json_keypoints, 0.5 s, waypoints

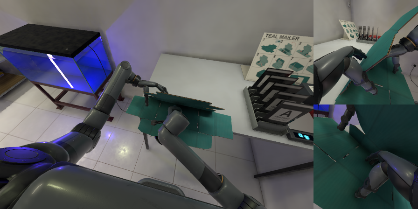R 467 20 794, 7 -1 -100, 99 7 7, 96, tips 17 -11 121, 29 106 123, 6 108 125, -18 107 121. L 535 115 858, -48 -51 -71, -54 81 -22, 96, tips 17 13 122, 28 -99 125, 6 -107 125, -18 -107 121. Base. Camera 120 19 1369, 59 14 -79, 23 -97 0
{"right": {"points": [458.5, 21.0, 913.5, 409.2, 15.6, 789.8, 524.6, 24.0, 797.8], "thumb": [16.7, -10.8, 121.3], "index": [29.1, 105.9, 123.1], "middle": [5.6, 107.8, 124.5], "ring": [-18.0, 106.9, 121.0]}, "left": {"points": [592.7, 176.9, 943.6, 503.7, 162.2, 845.5, 566.5, 68.2, 871.1], "thumb": [16.8, 13.5, 121.7], "index": [28.3, -98.7, 124.9], "middle": [5.6, -107.2, 124.5], "ring": [-18.0, -107.0, 121.0]}, "base": [0.0, 0.0, 0.000]}

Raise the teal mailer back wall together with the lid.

{"right": {"points": [461.0, 20.0, 895.6, 409.4, 14.3, 775.2, 514.7, 22.4, 776.0], "thumb": [17.8, -7.8, 122.3], "index": [29.2, 105.9, 123.1], "middle": [5.6, 78.8, 126.5], "ring": [-18.0, 106.8, 121.1]}, "left": {"points": [580.2, 133.6, 925.6, 510.4, 143.3, 815.1, 554.0, 48.4, 829.5], "thumb": [16.8, 12.6, 122.0], "index": [27.3, -92.2, 126.8], "middle": [5.6, -106.9, 124.6]}}
